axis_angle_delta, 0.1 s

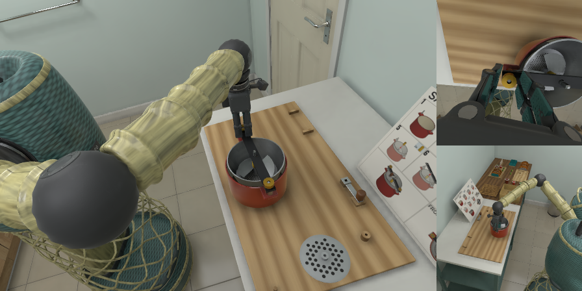R 658 100 174, 0 0 -100, 17 -99 0, 38. Camera 757 -513 747, -21 67 -72, 98 13 -16

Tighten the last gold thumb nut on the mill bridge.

position: 0.0 0.0 0.0; rotation: 0.00 0.00 1.00 26.5
